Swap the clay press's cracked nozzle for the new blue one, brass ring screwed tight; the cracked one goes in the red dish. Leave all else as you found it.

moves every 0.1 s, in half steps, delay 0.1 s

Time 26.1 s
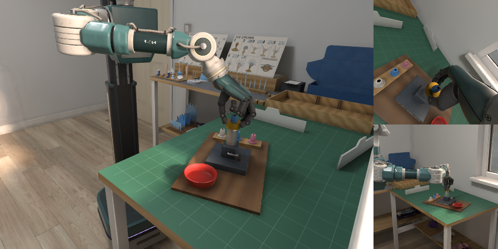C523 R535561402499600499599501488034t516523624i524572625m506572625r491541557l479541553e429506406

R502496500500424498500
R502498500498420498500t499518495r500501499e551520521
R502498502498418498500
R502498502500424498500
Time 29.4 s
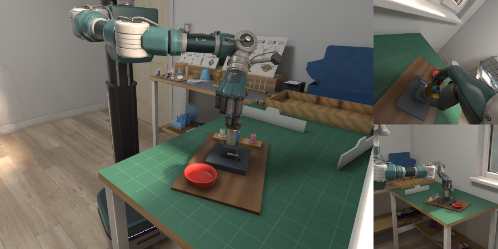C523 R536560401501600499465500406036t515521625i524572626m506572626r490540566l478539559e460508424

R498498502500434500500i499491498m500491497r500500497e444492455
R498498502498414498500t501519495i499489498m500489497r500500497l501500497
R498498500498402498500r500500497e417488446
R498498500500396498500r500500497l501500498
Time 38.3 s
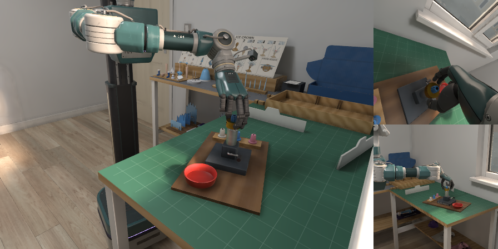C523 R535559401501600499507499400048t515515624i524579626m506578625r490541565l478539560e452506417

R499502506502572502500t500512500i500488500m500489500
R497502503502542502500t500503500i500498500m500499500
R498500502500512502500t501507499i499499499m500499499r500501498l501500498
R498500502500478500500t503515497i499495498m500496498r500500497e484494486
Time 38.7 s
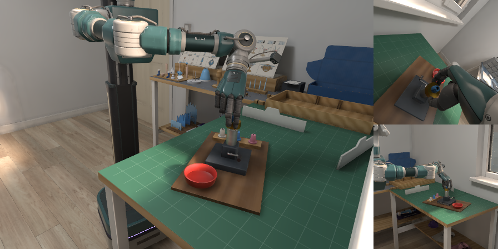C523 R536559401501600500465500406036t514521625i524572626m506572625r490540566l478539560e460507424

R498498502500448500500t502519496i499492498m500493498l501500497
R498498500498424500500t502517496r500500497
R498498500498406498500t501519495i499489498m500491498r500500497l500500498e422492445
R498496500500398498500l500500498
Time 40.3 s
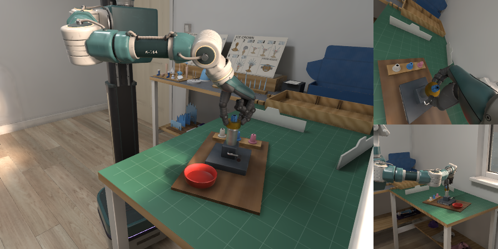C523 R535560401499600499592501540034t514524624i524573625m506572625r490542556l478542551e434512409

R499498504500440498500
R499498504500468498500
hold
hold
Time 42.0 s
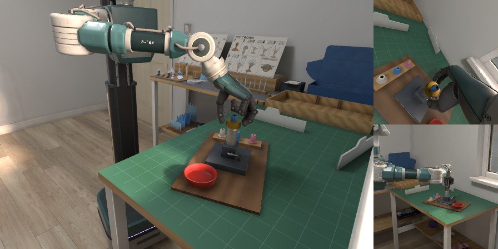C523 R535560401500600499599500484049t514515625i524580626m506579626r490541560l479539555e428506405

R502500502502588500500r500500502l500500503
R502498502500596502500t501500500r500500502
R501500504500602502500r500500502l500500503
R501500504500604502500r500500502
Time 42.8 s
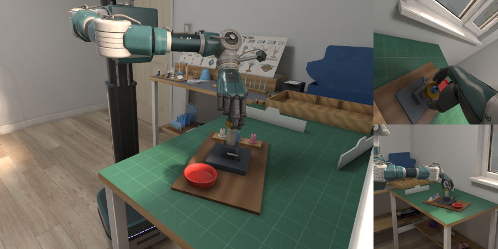C523 R535559401501600499497499400049t515515625i524579626m506579626r490541565l478539559e450508416

R497502505502554502500t500508500i500491500m500491500
R497500503500524502500t500505499i500499499m500499499
R497500503500492502500t502511498i499498499m500498498r500500497l501500498
R498500502500462500500t503518495i499494498m500494497e471492473
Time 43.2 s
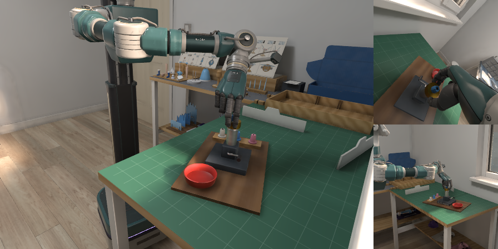C523 R535559401500600499466499406037t514520625i524572625m506572626r490541566l478539559e460508424

R498498500500434500500i499492498m500493497l501501497
R498496500500412498500t501519495i499489498m500490497r500500497
R498496500500400498500l500500498e417496448
R500496502498398498500r500500497l500500498
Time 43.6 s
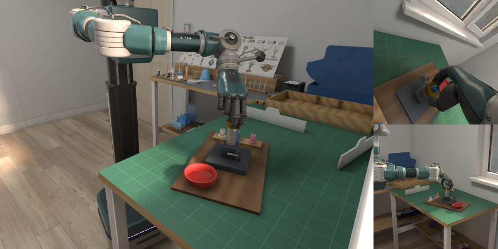C523 R535560401500600500518500402034t516522624i523572625m506571624r490541562l479540556e449507416

R500496502498398498500m500492498r500500497l500500498e422498463
R500496502500396498500l500501498
R499494504498402498500r500501497l500501498
R501494504499412496500e464496486
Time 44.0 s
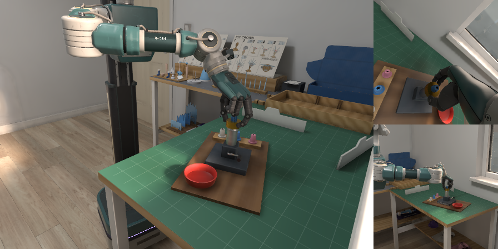C523 R535560401499600500581501441034t516523624i524573625m506571625r490541559l479540553e433507408

R501496504501418496500
R499494504501420496500t500518496r499501499l500501498
R499496504500420498500
R499496504500420498500
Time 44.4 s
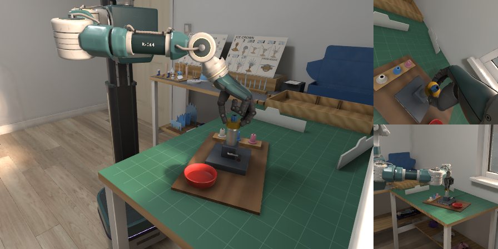C523 R535560401499600499600501498034t516523624i524573626m506572625r490542557l478542551e428508406

R499496504500418498500t500517496i499488498m500490497r500501499
R499498504500416498500
R499498504500422498500
R499498506500434498500t500514497i499490498m500491497
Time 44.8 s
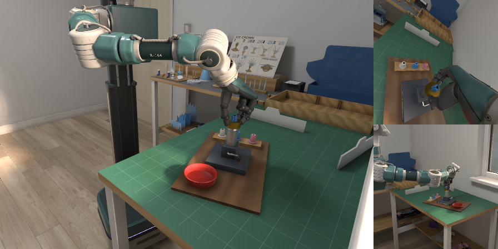C523 R535560401500600499583501556034t515524624i524573626m506572626r490543556l478542551e437513410

R499498506498460500500t500505499i500497499m500497499
R499498506498488500500t501500500i500501500m500501500
R497498503500520500500t501500500i500502500m500502500e478498487
R498498502502550500500t501499500i500503500m500502500
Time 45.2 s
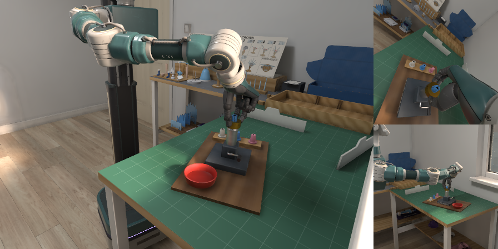C523 R535560401500600499569500572037t514521624i524573626m506573626r490543556l478542551e447512415

R498496502502570500500t501499500i500503500m500502500
R500498502500580500500t500495500i500505500m500504500r500499501l500500501
R502498502500582500500t500494500m500506500r500498504l500498504
R501496504500578500500i500502500m500504500r500499504l501497504e467466483
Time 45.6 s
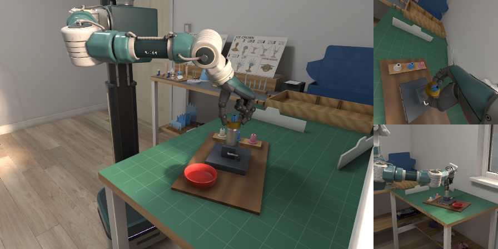C523 R535560401500600499596500528043t515519624i524578626m506577626r490542556l478542551e433512408

R501498506502576500500m500501500r500499507l500499504
R501498504502576500500l500500502e495482497
R501500504502578500500r500499505l500500502
R501500504502582502500r500500502
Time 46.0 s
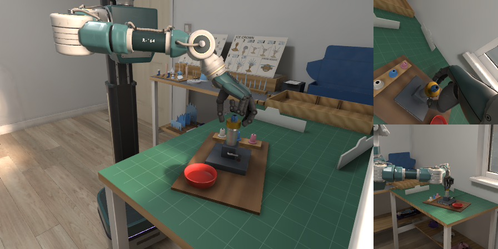C523 R535559401500600500596500471049t515515624i524579626m506579626r490540564l478540556e428506405

R501500504502590502500r500500502l501500502
R501500504500598502500
R501500504500602502500l500500502e575498532
R502500502500604502500
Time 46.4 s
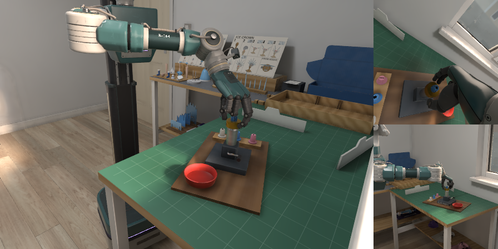C523 R535559401501600500556500417049t515515624i524579626m506579626r490540566l479540558e436505408

R502502502501604504500e589502552
R499502504501598504500t500504500i500496499m500495499l501500501
R499498504501584504500t500509500i500490499m500490499
R497500505502564502500t500502500i500497500m500497500
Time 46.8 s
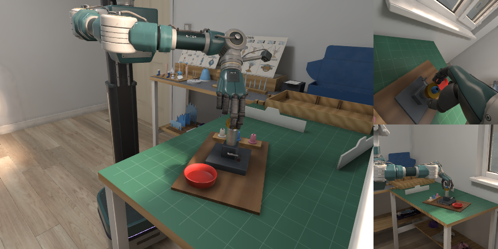C523 R536559401501600499485499401045t515517624i524577625m506577625r490540566l479539559e453505418

R497502505502534502500t501506499i499498500m500498499r500500499
Rt501512497i499497499m500497498r500500497l500500497
Rt502521495i499490498m500490497
Rr500500497
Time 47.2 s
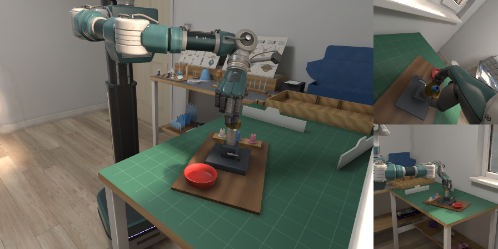C523 R535559402500600500464500407035t515522624i524573625m506572624r490540564l479540557e460506424

Rr500500497l501500498
Rl501501498
Rr500500497l501501498
Rr500500497l500500498
hold
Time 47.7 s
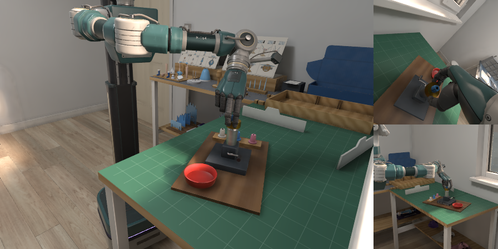C523 R535559401500600500464500407034t515522624i524572625m506571624r490540560l479540554e460506424

Rr500501497l500500498
R498498502498492500500
R498498500498468500500
R498498500500440498500r499501499l500501499e451492459
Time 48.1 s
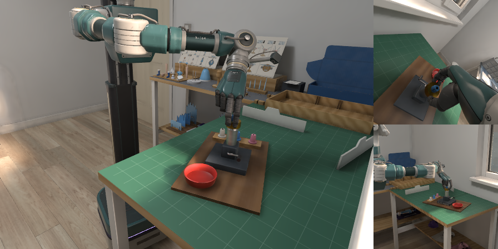C523 R535559402500600499470499405034t515522624i524572625m506571624r490541557l479540552e460506424

R498498500500416498500
R500498500498402498500e421490447
R500496502498398498500r500501499l500501499
R500496502500396498500e418500460
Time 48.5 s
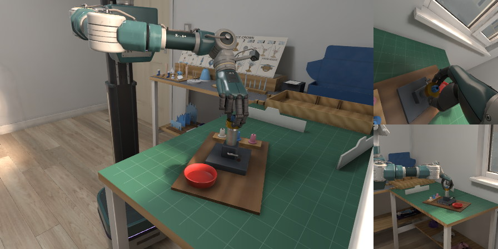C523 R535559401500600499532499405034t516522624i524572625m506571624r490542557l478541551e446504414

R500496502500394498500
R500496502499398496500e440502475
R499496504499410496500e458498485
R501494504500418498500
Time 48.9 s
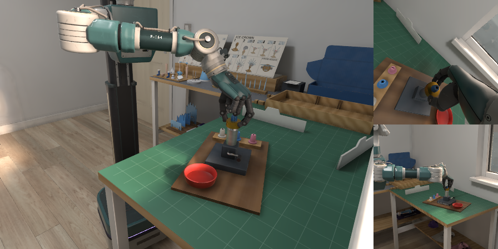C523 R535560401499600499588500453034t516523624i524573625m506571624r490542556l478542551e431504406

R502496502500422498500t499517496i498489498r500501500
R502496502501422496500
R501496504501428496500
R499498504498438498500
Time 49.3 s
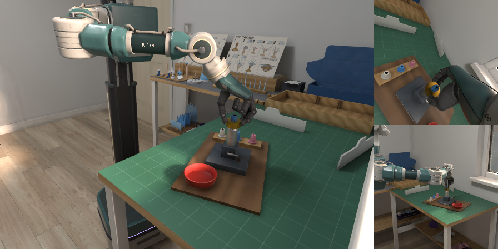C523 R535559401500600500599500516034t514523624i524573625m506572625r490543556l478542551e430509407

R499500504498446498500
R501500504500448500500
R502500502500450500500
R499498504498454500500
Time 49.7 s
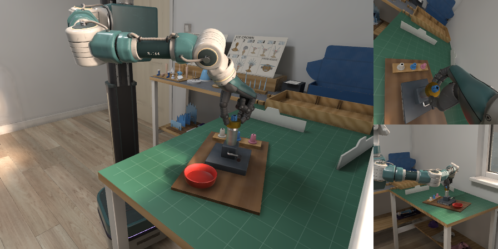C523 R535560401500600500587500549034t514523624i524572625m506572625r490543556l478542551e435512409

R499496504498458500500
R499496504498462500500t503517496
R499496504500474500500
R499494504500488500500
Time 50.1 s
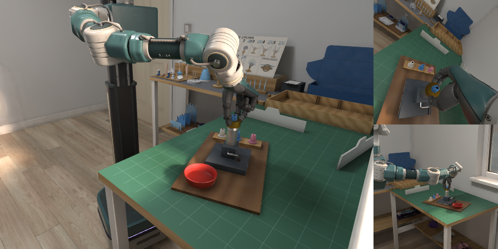C523 R535559401500600500569500572034t514523624i524572625m506572625r490543556l478542551e445512414

R499494504
hold
hold
hold
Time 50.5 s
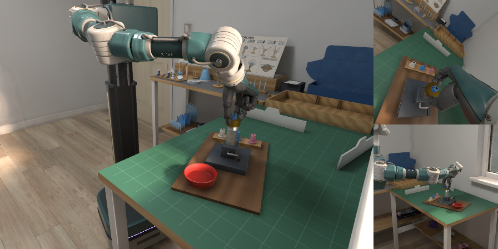C523 R535559401500600500567500574034t515523624i524572625m506572625r490543556l478542551e447511415

hold
hold
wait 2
R501498504
hold
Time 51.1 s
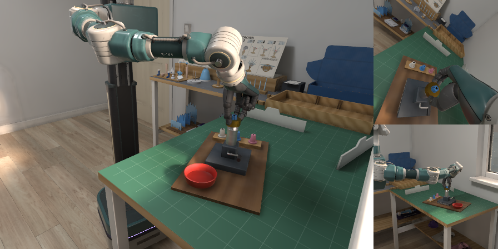C523 R535559401500600500567500574034t515523624i524572625m506572625r490543556l478542551e447511415

hold
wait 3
R500496502
R500490502
R500476502
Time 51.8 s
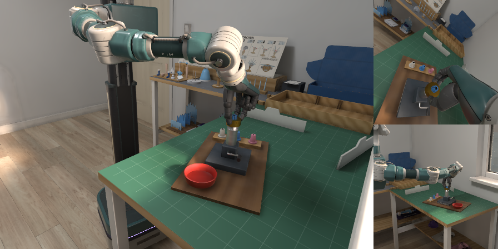C523 R535558401500600500567500574034t515523624i524572625m506571625r490543556l478542551e448511415

R500462502
R498456500500504500500
R499460494500510500500
R499474467500526500500
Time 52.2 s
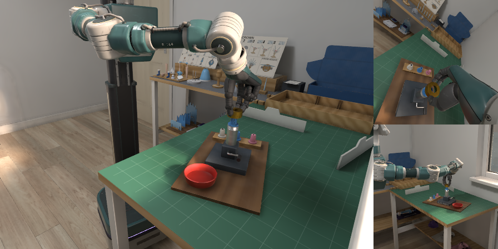C523 R535551400500600500569500573034t515523624i524572625m506571625r490543556l478542551e447507415

R500490443500542500500
R500504424500552500500
R499514418500556500500
R499530420500558500500
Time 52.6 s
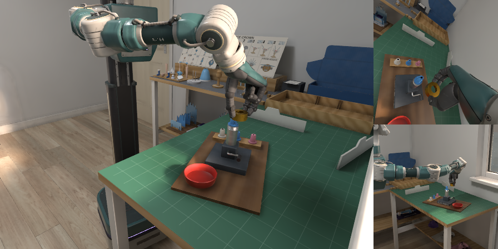C523 R536549387500600500588500547034t515523624i524572625m506571625r490543556l478542551e445506413

R499546428500560502500
R500564443500560502500e492520500
R501576457500560500500
R498582471498560500500
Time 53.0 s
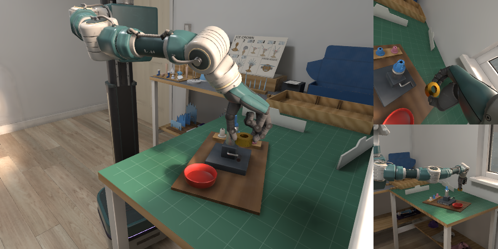C523 R536561372500600500600500504034t515523624i524572625m506571625r490543556l478542551e443508413

R500586482498558500500
R500584492500556500500
R500580498500552500500
R500562502498540500500
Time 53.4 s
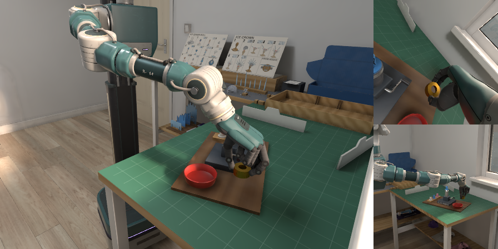C523 R536579367500600500593500462034t515523624i524572625m506571625r490543556l478542551e440516412

R501542504498526500500e514510509
R499526504500514502500
R499518504t502513497i499493498m500494498
R499512506t501505499i500498499m500498499
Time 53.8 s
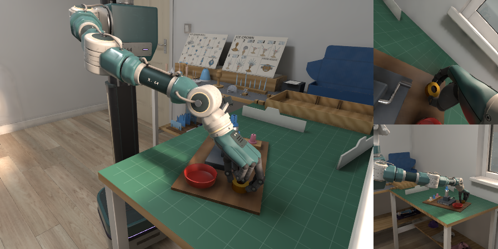C523 R536587367500600500585500447034t515523624i524572625m506571625r490543556l478542551e442518414

Rt500499500i500501500m500501500
Ri500501500m500501500
Rt500498500i500502500m500502500
Rt500498500i500502500m500502500
Rt500493500i500505500m500506500r500499501l500499501
Rr500500503
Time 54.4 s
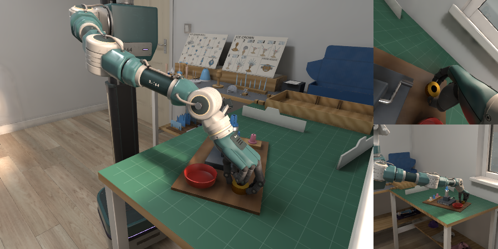C523 R536589367500600500585500447039t515521624i524575625m506574625r490543556l478542551e442519414

Rr500499504l501498505
Rr500497504l500499503
Rr500498506l501498506
hold
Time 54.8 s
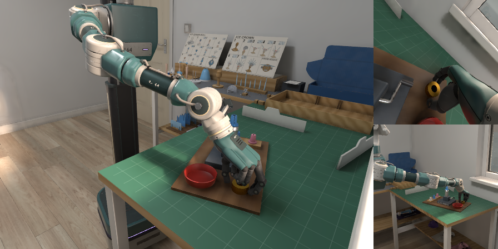C523 R536589367500600500585500447050t515515624i524579625m506579625r490541560l478540554e442519414

Rr500500504l501499504
hold
hold
R499474504498498500500r500500501
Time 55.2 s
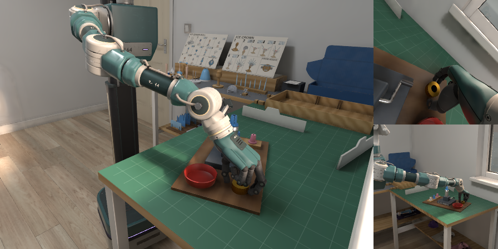C523 R536589367500600500585500447050t515514624i524579625m506579625r490540565l479539559e442519414

R501448504497492497500t500503500i500497500m500498500
R499428506493474496500t500505500i500495500m500496500
R498418512487458495500
R499412516483450494500t500504500i500495500m500496500
